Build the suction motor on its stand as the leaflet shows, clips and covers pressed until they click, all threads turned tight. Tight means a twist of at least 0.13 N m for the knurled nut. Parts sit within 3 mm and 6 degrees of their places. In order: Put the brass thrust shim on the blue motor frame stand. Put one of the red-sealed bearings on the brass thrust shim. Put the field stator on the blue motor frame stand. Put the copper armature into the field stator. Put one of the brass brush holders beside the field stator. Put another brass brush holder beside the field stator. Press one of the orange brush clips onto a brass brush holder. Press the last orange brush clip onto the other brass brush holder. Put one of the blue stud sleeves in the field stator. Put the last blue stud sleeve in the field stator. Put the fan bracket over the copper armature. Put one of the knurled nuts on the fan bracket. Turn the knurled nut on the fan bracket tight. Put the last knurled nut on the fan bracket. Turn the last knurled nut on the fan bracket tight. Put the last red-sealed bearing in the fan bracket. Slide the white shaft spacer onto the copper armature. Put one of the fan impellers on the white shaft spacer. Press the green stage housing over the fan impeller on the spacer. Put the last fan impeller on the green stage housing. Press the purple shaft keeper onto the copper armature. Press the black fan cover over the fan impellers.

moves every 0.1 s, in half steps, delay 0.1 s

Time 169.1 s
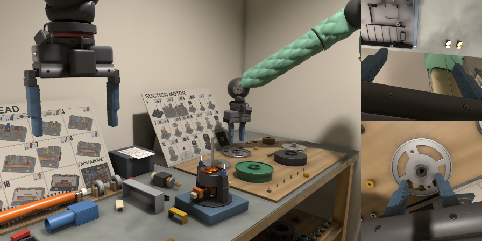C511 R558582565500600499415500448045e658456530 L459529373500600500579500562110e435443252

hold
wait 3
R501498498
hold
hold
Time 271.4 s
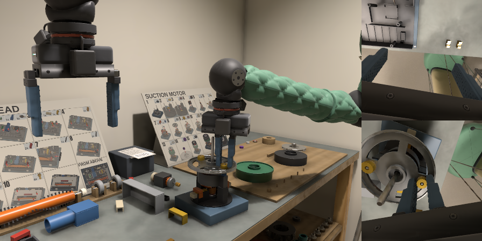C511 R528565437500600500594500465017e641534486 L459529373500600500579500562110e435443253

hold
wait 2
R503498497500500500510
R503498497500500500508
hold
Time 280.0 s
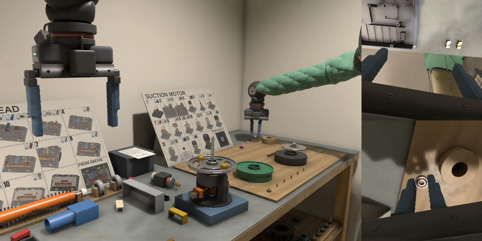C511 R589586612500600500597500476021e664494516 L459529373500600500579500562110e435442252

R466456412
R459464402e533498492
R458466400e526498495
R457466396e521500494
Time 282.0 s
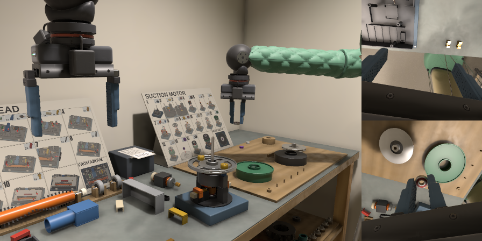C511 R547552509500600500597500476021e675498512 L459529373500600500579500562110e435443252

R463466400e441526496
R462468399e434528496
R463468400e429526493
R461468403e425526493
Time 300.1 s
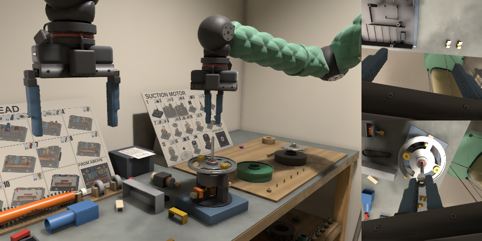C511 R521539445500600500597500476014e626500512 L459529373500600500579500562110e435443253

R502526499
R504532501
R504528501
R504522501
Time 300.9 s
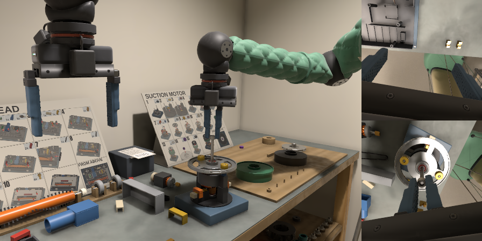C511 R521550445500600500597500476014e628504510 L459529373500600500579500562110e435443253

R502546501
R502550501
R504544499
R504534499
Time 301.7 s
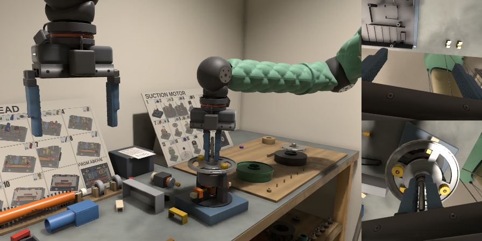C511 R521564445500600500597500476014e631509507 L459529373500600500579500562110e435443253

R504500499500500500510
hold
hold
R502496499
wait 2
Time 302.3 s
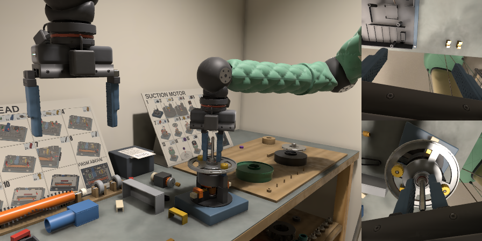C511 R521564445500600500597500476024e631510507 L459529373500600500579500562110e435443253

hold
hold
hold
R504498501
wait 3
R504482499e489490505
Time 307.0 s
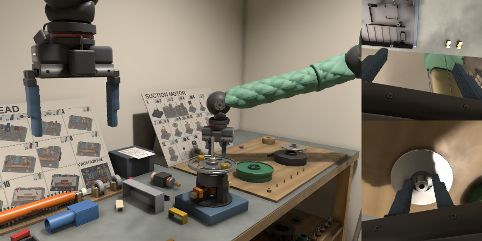C511 R534593528500600500597500476034e654498515 L459529373500600500579500562110e435443252

hold
hold
hold
hold
hold
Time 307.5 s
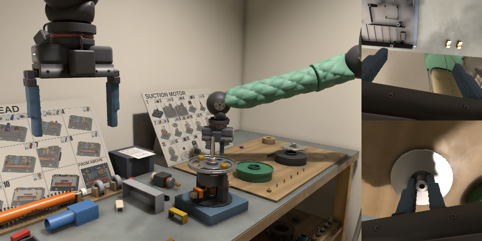C511 R534593527500600500597500476019e654498515 L459529373500600500579500562110e435443252

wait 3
R502480499
R502462499
R502440499
R503424497
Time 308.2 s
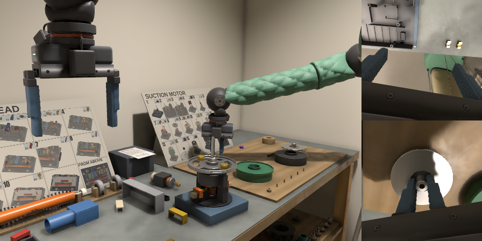C511 R534588527500600500597500476019e655497516 L459529373500600500579500562110e435443252

R502410491e503468516
R500406479e501466516
R494414452e495476512
R491432426e487490506
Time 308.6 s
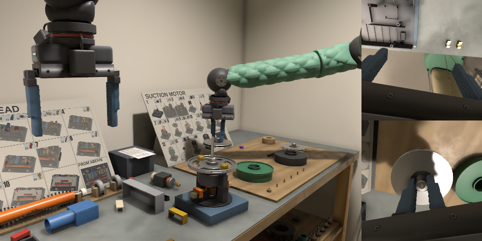C511 R534569524500600500597500476019e658491519 L459529373500600500579500562110e435443252

R486446408
R486454400
R484458396
R485460398
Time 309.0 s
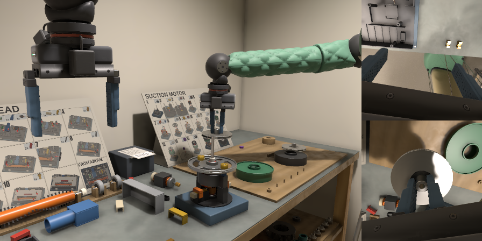C511 R530559505500600500597500476019e656490519 L459529372500600500579500562110e435443252

R486460400e460508499
R487460398e456508498
R486458400e451512496
R484458396e444516493
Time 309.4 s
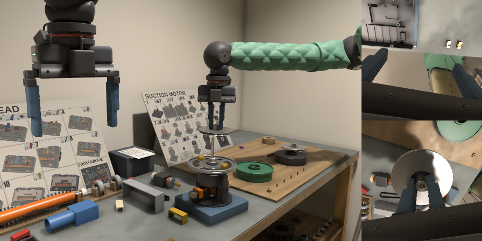C511 R527551484500600500597500476019e650491519 L459529373500600500579500562110e435443252

R486458396e440514493
R486458396
R486458400
R487462406
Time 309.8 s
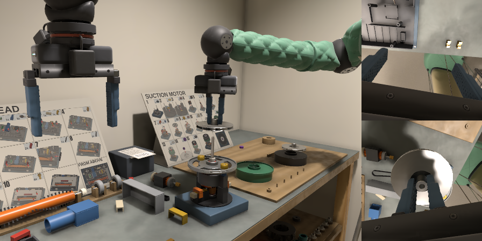C511 R524542462500600500597500476019e639494517 L459529373500600500579500562110e435443252

R489468418
R493476433
R497494461
R501512481e486506494
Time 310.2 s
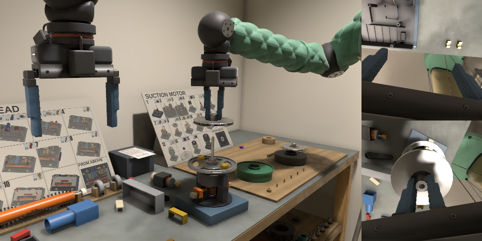C511 R521537446500600500597500476019e627498514 L459529372500600500579500562110e435443253

R503524495e494506495
R504524499
R504516499
hold
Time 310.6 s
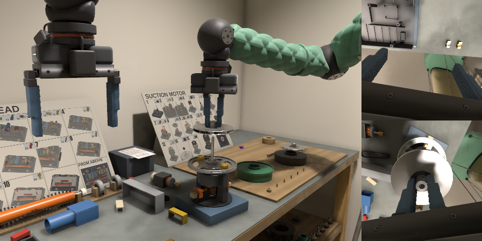C511 R521542445500600500597500476019e626499513 L459529373500600500579500562110e435443253

hold
hold
R504506501
R504514501
R504516501
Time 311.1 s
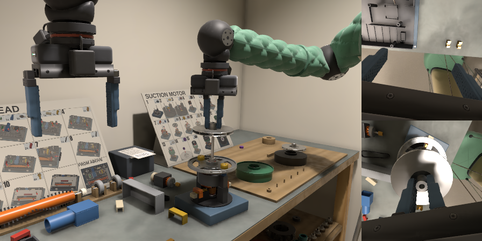C511 R521543445500600500597500476019e627500513 L459529372500600500579500562110e435443253

R502512499
R502514499
R502520499
R504532499
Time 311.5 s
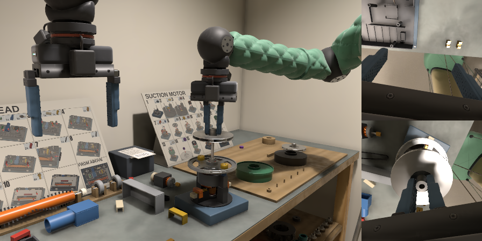C511 R521547445500600500597500476019e627502512 L459529373500600500579500562110e435443253

R504542499
R502544499e502514491
R502538499e498510494
R502526499
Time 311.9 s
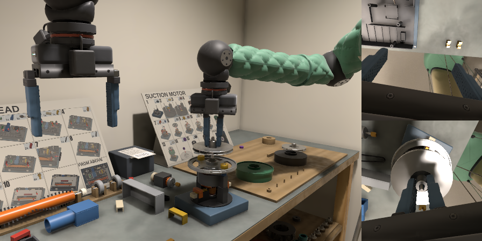C511 R521555445500600500597500476019e629505510 L459529373500600500579500562110e435443253

R502516499
R502506499
hold
hold
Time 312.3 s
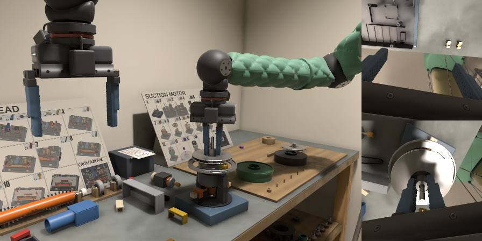C511 R521560445500600500597500476019e629506509 L459529373500600500579500562110e435443253

R504498499500500500510
hold
hold
hold
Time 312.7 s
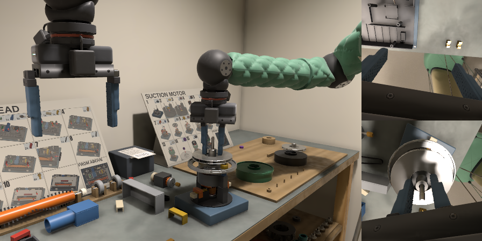C511 R521560445500600500597500476029e629506509 L459529373500600500579500562110e435443253

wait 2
R502482501
R502464501
R504442501
R507430504500500500504e490472515
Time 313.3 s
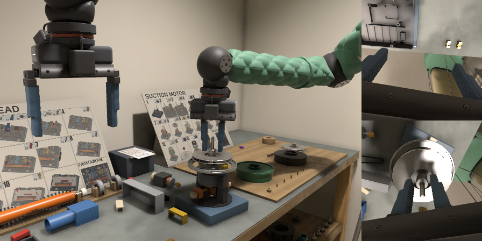C511 R521556445500600500597500476029e629505510 L459529373500600500579500562110e435443253

R524440526e515466523
R542462552500500500508e549468525
R556500569e575476522
R561530574500500500512e583484513
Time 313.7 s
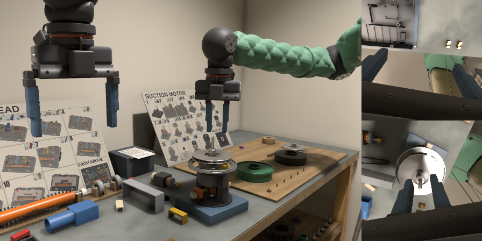C511 R525545451500600500597500476029e634499514 L459529372500600500579500562110e435443253

R564546575e588488508
R562546576500500500504e583488505
R560548576e582486503
R560550576500500500504e579486500
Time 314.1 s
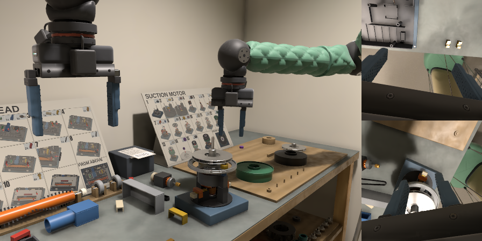C511 R537553466500600500597500476045e653495517 L459529373500600500579500562110e435443252

R560548576e574484497
R562546578500500500504e570484496
R562546576e563484496
R560546576501500502503e558484493
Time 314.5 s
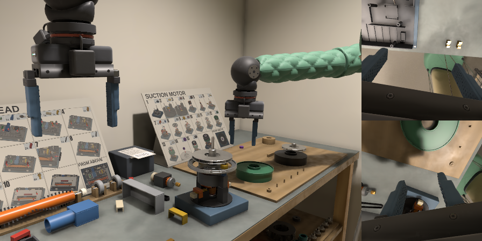C511 R549564483500600500597500477053e670492516 L459529372500600500579500562110e435443252

R554542570
R546536557
R531534535
R515528516
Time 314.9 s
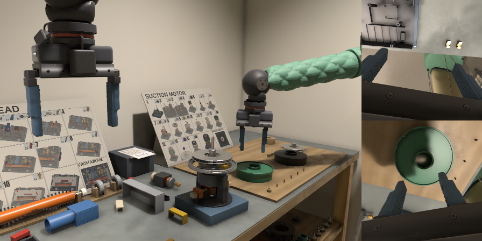C511 R560573497500600500597500477056e682489515 L459529373500600500579500562110e435443252

R506516505
hold
hold
hold
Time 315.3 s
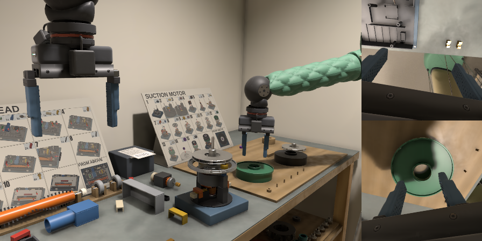C511 R562577500500600500597500477056e683490514 L459529373500600500579500562110e435443252

R504512501
R504526501
R504536499
R502538499e483514499
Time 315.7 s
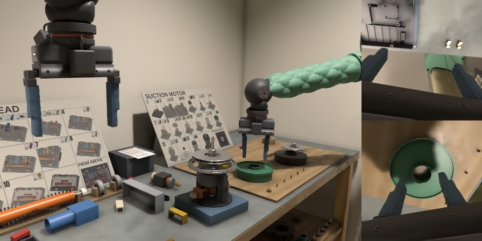C511 R562580500500600500597500476056e683491513 L459529373500600500579500562110e435443252

R502530499
R502520501
R504510499
hold
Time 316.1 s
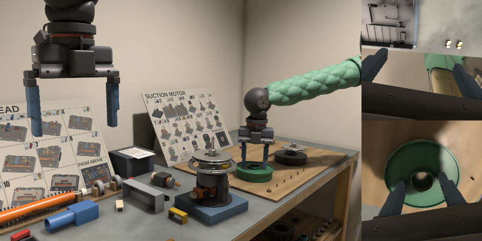C511 R562587500500600500597500476056e682493513 L459529373500600500579500562110e435443252

hold
R502498499500500500460
R502498499500500500460
R502498499500500500460
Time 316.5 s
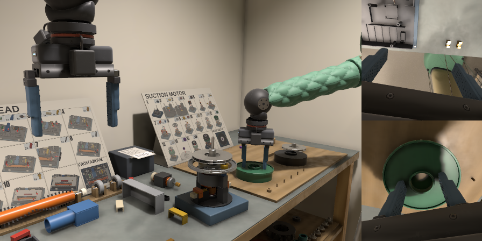C511 R562587499500600500597500476053e682493513 L459529373500600500579500562110e435443252

R504498501500500500490
R504498501500500500490
R502498499500500500490
hold
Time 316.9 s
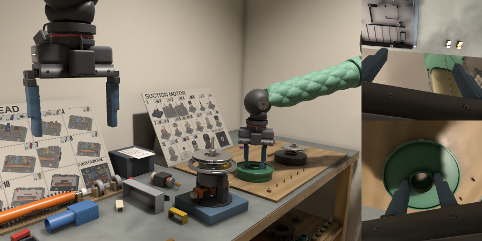C511 R562588500500600500597500476041e682493513 L459529373500600500579500562110e435443252

hold
hold
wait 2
R504482499
R504462499
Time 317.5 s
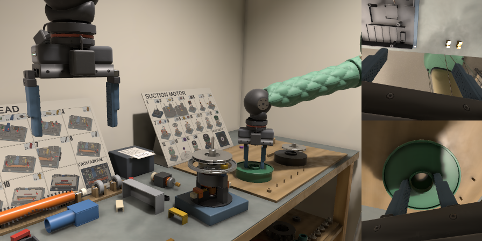C511 R562587499500600500597500476041e682493513 L459529373500600500579500562110e435443252

R502440501
R502426501
R502412499e503466516
R501404498e501464516
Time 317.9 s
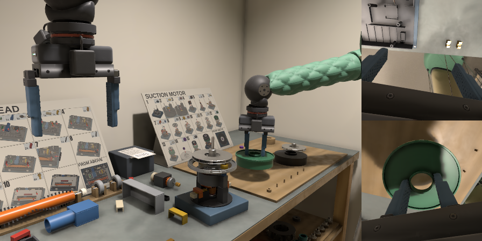C511 R562575500500600500597500476041e684489514 L459529373500600500579500562110e435443252

R498400492e496466516
R491408482e486476515
R472420460e465490516
R456434440e440506515
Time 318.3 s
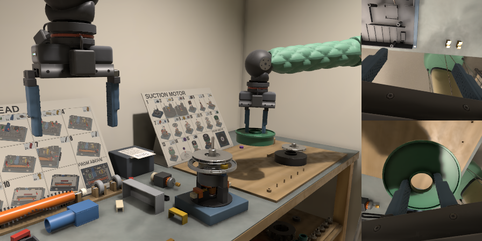C511 R560555497500600500597500476041e684482517 L459529373500600500579500562110e435443252

R445448424e423518514
R442458421e414524511
R441464417e406526506
R442464417e403524503
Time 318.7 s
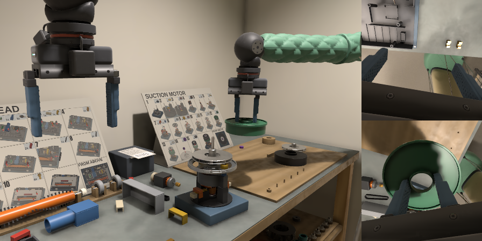C511 R548545481500600500597500476041e671484520 L459529373500600500579500562110e435443252

R442462417e400522500
R442464417e395522497
R441464419e394522493
R441466419e393520489
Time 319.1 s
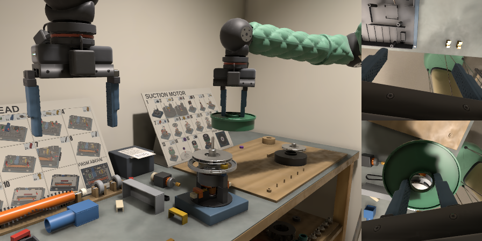C511 R535538464500600500597500476041e651489520 L459529373500600500579500562110e435443252

R441468419e392518486
R447478426e401518481
R463504444e429522479
R477528465e459524481
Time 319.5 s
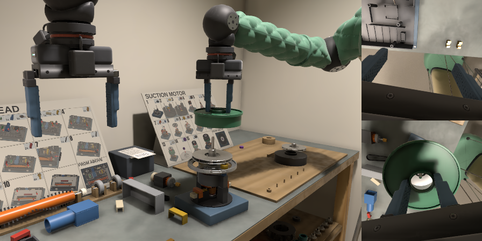C511 R523533448500600500597500476041e630493517 L459529373500600500579500562110e435443253

R493538483e483522486
R501532496
R504528501
R504526499
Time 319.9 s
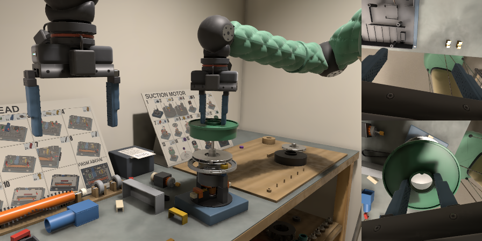C511 R521540445500600500597500476041e626497514 L459529373500600500579500562110e435443253

R501514498
hold
hold
R504498501
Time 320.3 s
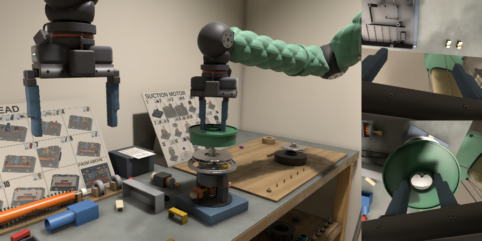C511 R521543445500600500597500477041e626499513 L459529372500600500579500562110e435443252

R504498501
hold
R502504499
R502518499
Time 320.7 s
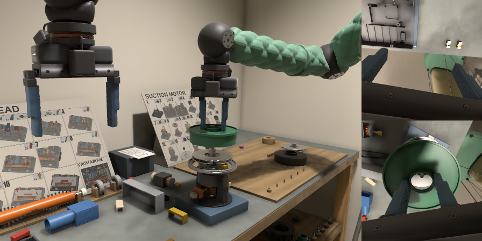C511 R521544445500600500597500476041e626499513 L459529373500600500579500562110e435443253

R504532499
R504542499
R504540499
R504536499e498510492
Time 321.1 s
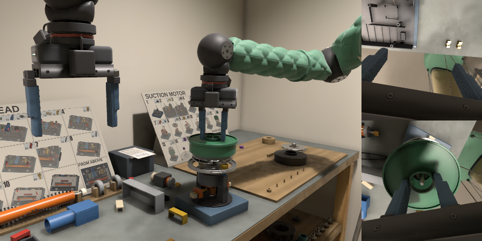C511 R521551445500600500597500477041e628502512 L459529373500600500579500562110e435443253

R504528499e496506495
R502518499
R502512499
R502508499
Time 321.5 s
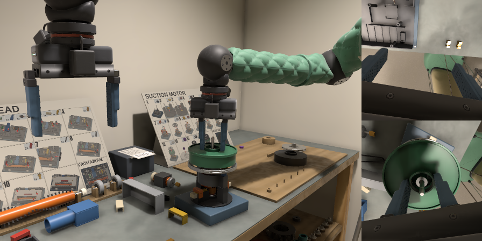C511 R521557445500600500597500476041e628504511 L459529373500600500579500562110e435443253

R504506499
hold
hold
R502506499
R502512499
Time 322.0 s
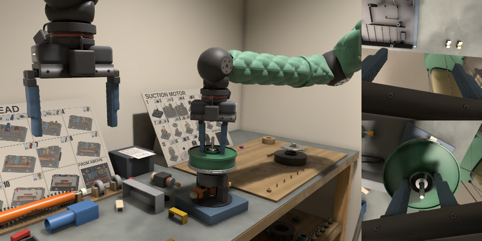C511 R521558445500600500597500477041e629504510 L459529373500600500579500562110e435443253

R504520499
R504524499
R502520499500500500500
R502512501
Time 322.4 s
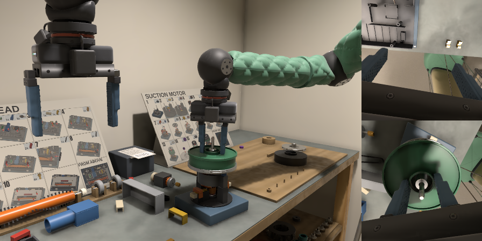C511 R521559445500600500597500476042e629505510 L459529372500600500579500562110e435443253

R502502501
R502492499
R504490499
hold
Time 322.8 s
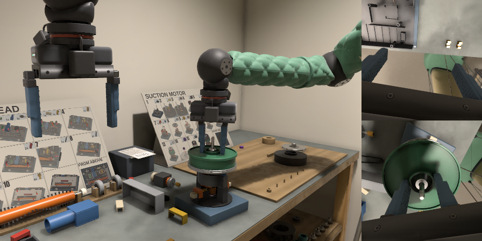C511 R521559445500600500597500476041e629505510 L459529373500600500579500562110e435443253

hold
hold
R502494499
R502496499500500500511
